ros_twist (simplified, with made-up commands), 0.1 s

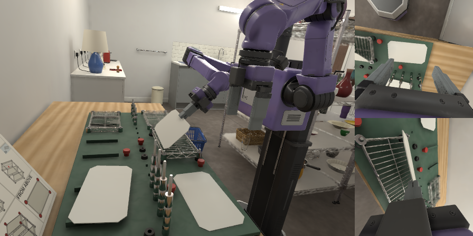R 475 53 144, 71 2 -71, 71 2 71, 1. L 439 404 262, 0 0 -100, 0 100 0, 94. Base. Camera 728 832 407, -27 -91 -32, -96 25 10

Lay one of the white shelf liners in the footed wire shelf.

right_twist: {linear: {x: 0.000, y: 0.000, z: 0.000}, angular: {x: 0.00, y: 0.00, z: 0.00}}
right_gripper: {position: 0.000}
left_twist: {linear: {x: 0.000, y: 0.000, z: 0.000}, angular: {x: 0.00, y: 0.00, z: 0.00}}
left_gripper: {position: 0.094}
cmd_vel: {linear: {x: 0.000, y: 0.000}, angular: {z: 0.00}}
